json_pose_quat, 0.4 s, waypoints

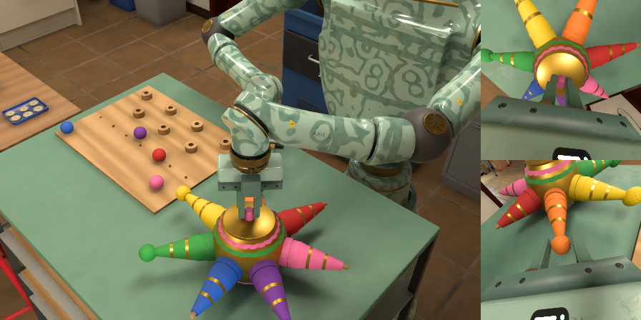R 419 -94 922, 67 52 -53, 61 -79 1, 40. L 574 24 1013, 1 -1 -100, -72 70 -2, 16. Base. Camera 1050 468 1700, -54 -53 -65, -69 72 -2
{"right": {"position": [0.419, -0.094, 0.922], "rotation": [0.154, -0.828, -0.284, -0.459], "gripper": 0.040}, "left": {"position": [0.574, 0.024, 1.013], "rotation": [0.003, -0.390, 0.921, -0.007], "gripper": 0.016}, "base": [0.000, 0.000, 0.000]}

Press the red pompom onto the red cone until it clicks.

{"right": {"position": [0.404, -0.112, 0.934], "rotation": [0.155, -0.830, -0.284, -0.454], "gripper": 0.051}, "left": {"position": [0.574, 0.024, 1.009], "rotation": [0.003, -0.386, 0.923, -0.009], "gripper": 0.000}}
